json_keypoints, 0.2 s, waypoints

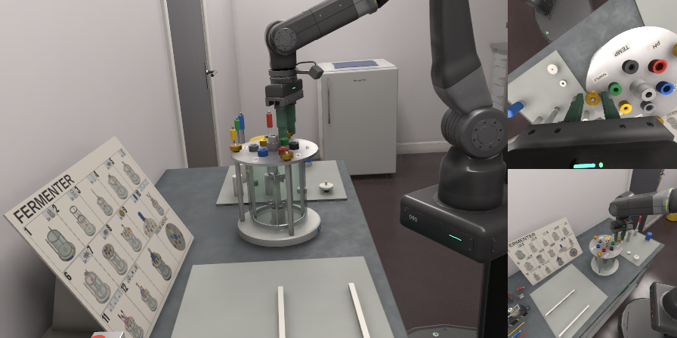R 422 -244 221, 0 0 -100, 84 54 0, 33. Base. Camera 985 719 512, -41 -85 -32, -89 46 -8
{"arm": {"points": [422.5, -244.3, 340.6, 399.9, -258.2, 220.6, 444.9, -229.4, 220.6]}, "base": [0.0, 0.0, 0.000]}

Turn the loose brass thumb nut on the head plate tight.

{"arm": {"points": [422.5, -243.9, 340.0, 408.0, -259.8, 220.0, 436.4, -227.0, 220.1]}, "base": [-0.1, 0.3, 0.000]}
